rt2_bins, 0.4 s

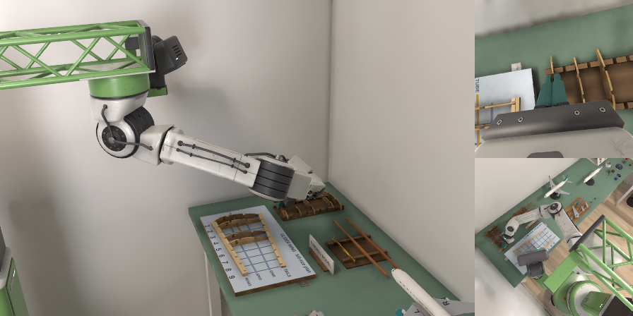R 814 219 30, 0 59 -81, 100 0 0, 4. Base. Camera 282 -1172 841, 25 89 -39, 96 -29 -5

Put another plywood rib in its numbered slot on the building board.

0 128 128 133 128 128 128 255 128 128 128
